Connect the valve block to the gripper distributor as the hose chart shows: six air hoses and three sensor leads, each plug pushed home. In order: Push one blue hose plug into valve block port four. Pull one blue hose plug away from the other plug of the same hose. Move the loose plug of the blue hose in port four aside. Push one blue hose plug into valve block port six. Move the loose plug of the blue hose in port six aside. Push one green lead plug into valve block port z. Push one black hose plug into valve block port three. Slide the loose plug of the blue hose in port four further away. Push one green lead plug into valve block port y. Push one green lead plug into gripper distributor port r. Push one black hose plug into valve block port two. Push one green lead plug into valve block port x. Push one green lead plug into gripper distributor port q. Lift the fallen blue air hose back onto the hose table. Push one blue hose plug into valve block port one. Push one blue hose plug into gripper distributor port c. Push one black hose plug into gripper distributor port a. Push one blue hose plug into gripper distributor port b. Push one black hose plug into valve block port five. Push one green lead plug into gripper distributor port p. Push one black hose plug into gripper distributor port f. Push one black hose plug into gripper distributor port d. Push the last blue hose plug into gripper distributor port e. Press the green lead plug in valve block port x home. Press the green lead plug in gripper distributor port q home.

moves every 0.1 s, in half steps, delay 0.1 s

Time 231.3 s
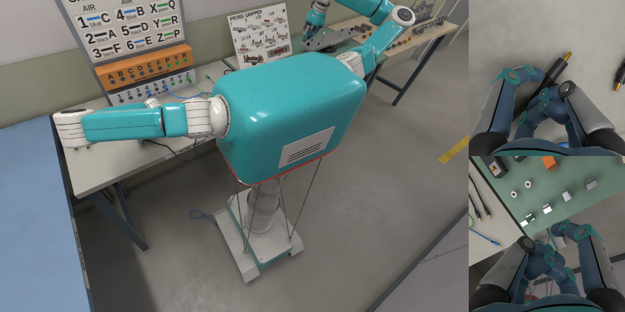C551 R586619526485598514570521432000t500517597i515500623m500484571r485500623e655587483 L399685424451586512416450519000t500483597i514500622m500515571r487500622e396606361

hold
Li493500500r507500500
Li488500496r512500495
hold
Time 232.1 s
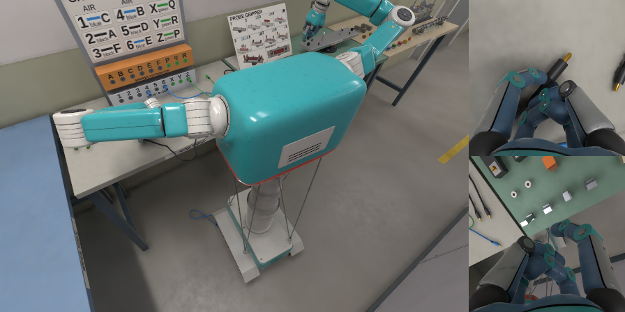C551 R586619526485598514570521432000t500517597i515500623m500484571r485500623e655587483 L399685424451586512416449519000t500483596i509500622m500516571r491500622e396607361

hold
hold
hold
Li486500491r514500491
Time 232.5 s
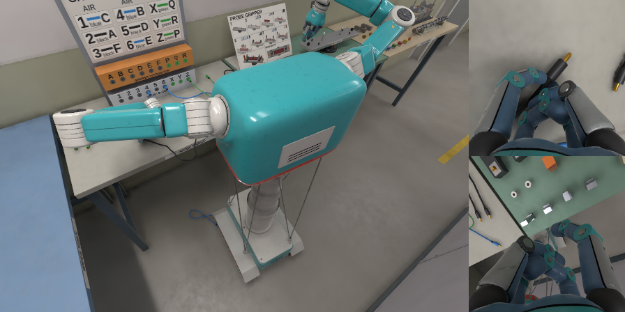C551 R586619526485598514570521432000t500517597i515500623m500484571r485500623e655587483 L399685424451586512416449519000t500483597i509500622m500516571r492500622e396607361

hold
hold
Li487500492r513500492
hold
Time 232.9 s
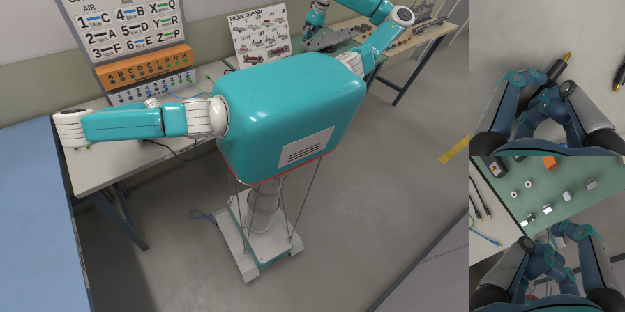C551 R586619526485598514570521432000t500516597i515500623m500484571r485500623e655587483 L398685424451586512416449519000t500483597i509500621m500516570r492500621e396607361

Li487500493r513500493
hold
hold
Lr512500493
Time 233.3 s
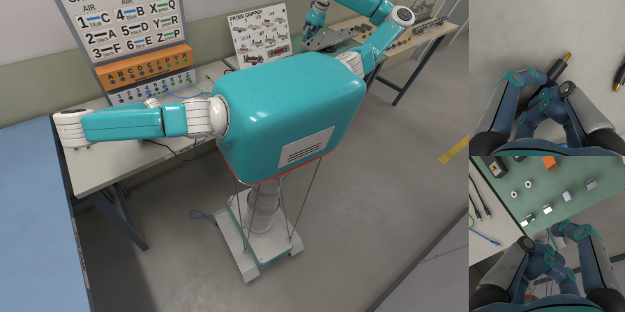C551 R586619526485598514570521432000t500517597i515500623m500484571r485500623e655587483 L398685424451586512416449519000t500483596i509500621m500515571r492500621e396607361

hold
hold
L498504502
L499500510
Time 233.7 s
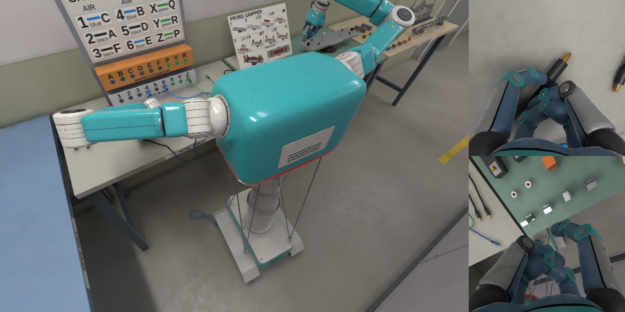C551 R586619526485598514570521432000t500516597i515500623m500484571r485500623e655587483 L398685424451586512416450519000t500483597i509500621m500515571r492500621e396607361

L496494524500504500500
L495486537500510500500
L496482548500518500500r513500492e498492526
L496480556500526502500i487500492e498494526
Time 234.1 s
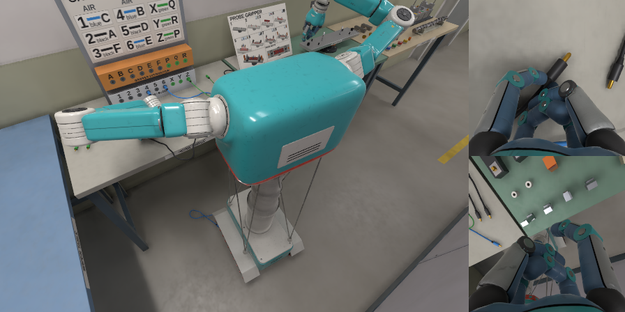C551 R586619526485598514570521432000t500517597i515500623m500484571r485500623e655587483 L398684430452587514417450524000t500483597i509500621m500516571r492500621e395607365

L495482563502532502500i486500492e500500522
L493484569502538502500e500500522
L493484571502540502500i486500491r514500491
L496484573502542502500
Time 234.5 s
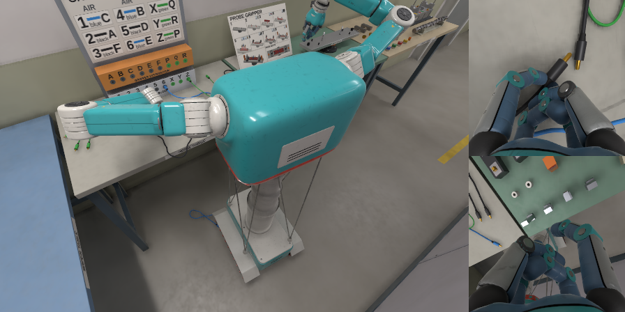C551 R586619526485598514570521432000t500517597i515500623m500484571r485500623e655587483 L396681443455586524424449541000t500483597i509500621m500515571r492500621e395606369

L493482571502542502500
L493484571502540502500
L493484567504536502500
L491484563504532502500
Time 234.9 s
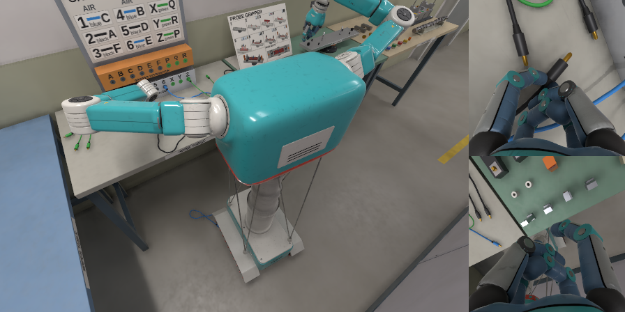C551 R586619526485598514570521432000t500516596i515500623m500484571r485500623e655587483 L395677461465585539443447563000t500483597i509500621m500516571r492500621e395607376

L486486555502526502500
L486488547500518502500e505498534
L487492533500508500500
L492492521
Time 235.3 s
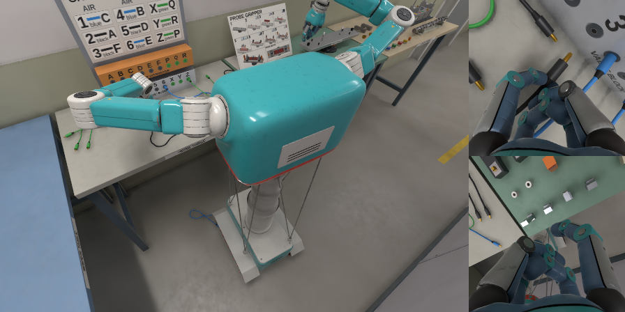C551 R586619526485598514570521432000t500517597i515500623m500484571r485500623e655587483 L392675472471584545455446571000t500483596i509500621m500515571r492500621e396607381

L494496506
L498496500
hold
hold
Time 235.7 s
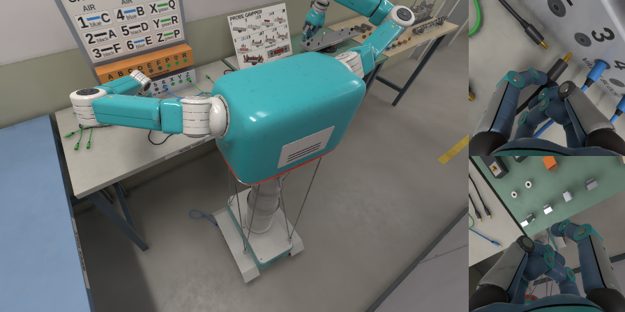C551 R586619526485598514570521432000t500517597i515500623m500484571r485500623e655587483 L391675475472584545455447572000t500483597i509500621m500515571r492500621e396607383

L500496500
L498496504
L496494506498500498500
L494492506496500498500
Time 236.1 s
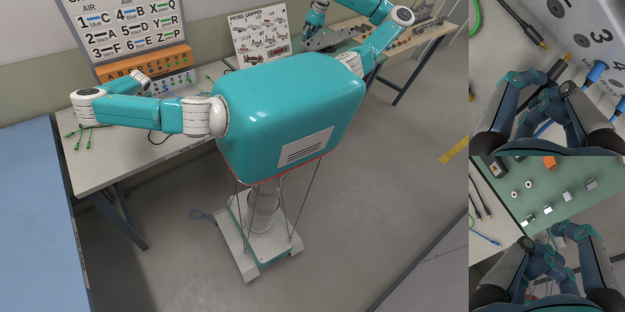C551 R586619526485598514570521432000t500517597i515500623m500484571r485500623e655587483 L390675476472585545455447572000t500483597i509500621m500516570r492500621e397607384

L494492506
L494492506498498498500
L495492508498498498500
L495494510
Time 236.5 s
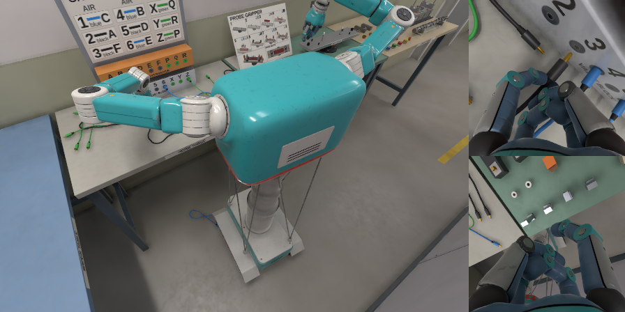C551 R586619526485598514570521432000t500517597i515500623m500484570r485500623e655587483 L389674477473586543453449572000t500483596i509500621m500515571r492500621e397607386

L497496508
L496496506
L496494506
L497494508
